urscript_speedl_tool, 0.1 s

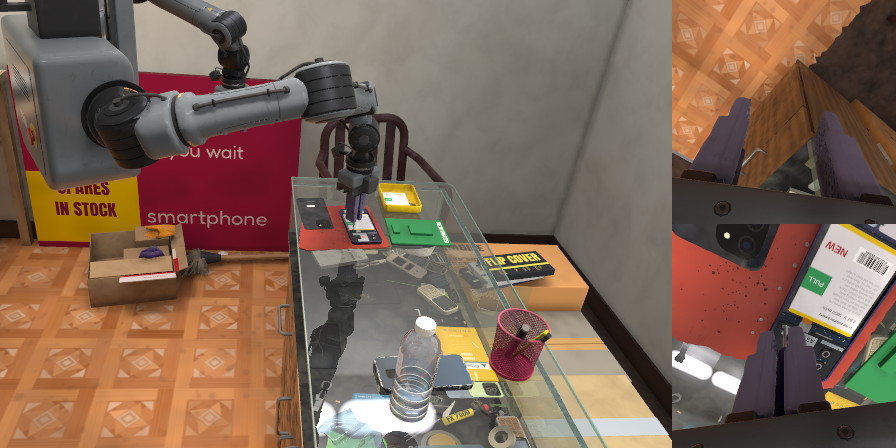R 109 704 1270, 0 100 0, 69 0 73, 9. L -235 662 1650, 0 100 -1, 83 0 56, 50. Base. Camera 1723, 5 50 87, 100 -9 0

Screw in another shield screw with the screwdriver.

speedl(in_tool([0.000, 0.000, 0.000, -0.01, 0.00, 1.77]), a=5) # right
rq_move(255) # right
speedl(in_tool([0.000, 0.000, 0.000, 0.00, 0.00, 0.00]), a=5) # left
rq_move(119) # left
set_base([0.000, 0.000, 0.00])
